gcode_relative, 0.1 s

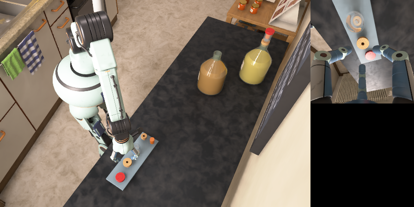R 349 -286 855, 0 -1 -100, 57 -82 1, 53, tips 0 -34 146, 30 17 146, -30 17 146. Base. Camera 705 -703 1945, -27 54 -80, 90 44 0

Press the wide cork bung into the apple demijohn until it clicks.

G91 G1 X0.5 Y0.0 Z-11.4 A0.0 B0.0 C0.0 S53.1
